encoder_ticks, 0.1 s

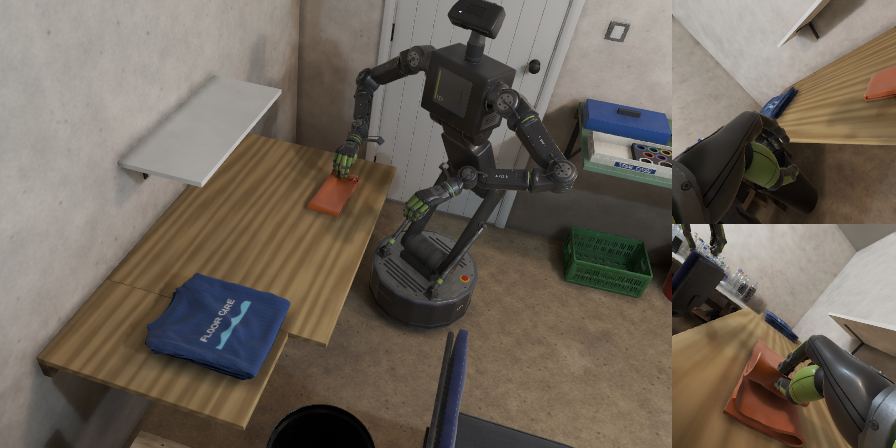R joints 9 54 -47 113 -30 -16 76, 451 -156 57, 51 30 -81, 69 42 59, 1, tips 15 39 123, 22 54 127, 9 56 128, -13 48 122, -27 49 110. L joints 30 70 -56 124 5 -38 69, 479 240 138, 42 -11 -90, -87 23 -44, 36, tips 15 -21 124, 21 -72 125, 4 -72 125, -12 -73 122, -28 -75 109. Torso joints 468. Base. Camera 1653 1171 1327, -51 -57 -65, -78 62 7
2145,2663,1516,3332,1708,1871,2909,1,15,39,123,22,54,127,9,56,128,-13,48,122,-27,49,110,2394,2846,1409,3461,2102,1617,2829,36,15,-21,124,21,-72,125,4,-72,125,-12,-73,122,-28,-75,109,468,0,0,2048

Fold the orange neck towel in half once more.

2059,2624,1603,3316,1634,1923,2927,0,21,80,99,18,25,112,5,38,117,-12,47,121,-27,49,109,2395,2845,1408,3460,2102,1617,2829,36,15,-22,124,21,-72,125,4,-72,125,-12,-73,122,-27,-75,109,468,0,0,2048
